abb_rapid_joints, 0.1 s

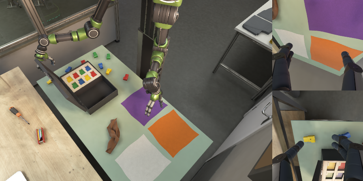R joints 22 24 71 20 -61 148, 646 -408 977, -1 0 -100, -99 -11 1, 76, tips 0 -47 146, 12 46 147, -12 46 147. L joints 33 -23 124 -28 -107 -33, 282 426 980, 33 34 -88, -94 6 -33, 126, tips 0 75 145, 12 -74 147, -12 -74 147. Torso joints 791. Base. Camera 790 743 2084, -39 -39 -83, -74 67 3
T_ROB_R: MoveAbsJ [21.6,24.1,71.5,20.4,-60.9,147.6], vmax, fine, tool0;
T_ROB_R: g_MoveTo 75.5;
T_ROB_R: Set_thumb [0.0,-46.7,145.9];
T_ROB_R: Set_index [11.5,46.0,146.9];
T_ROB_R: Set_middle [-11.5,46.0,146.9];
T_ROB_L: MoveAbsJ [33.1,-23.5,124.1,-27.6,-106.7,-32.6], vmax, fine, tool0;
T_ROB_L: g_MoveTo 126.1;
T_ROB_L: Set_thumb [0.0,75.2,145.4];
T_ROB_L: Set_index [11.5,-74.1,146.5];
T_ROB_L: Set_middle [-11.5,-74.1,146.5];
Set_torso [791.2];
Set_base [0.0,0.0,0.0];

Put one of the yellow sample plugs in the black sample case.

T_ROB_R: MoveAbsJ [17.8,27.9,60.1,19.8,-52.2,148.5], vmax, fine, tool0;
T_ROB_R: g_MoveTo 76.2;
T_ROB_R: Set_thumb [0.0,-47.4,145.8];
T_ROB_R: Set_index [11.5,46.4,146.9];
T_ROB_R: Set_middle [-11.5,46.4,146.9];
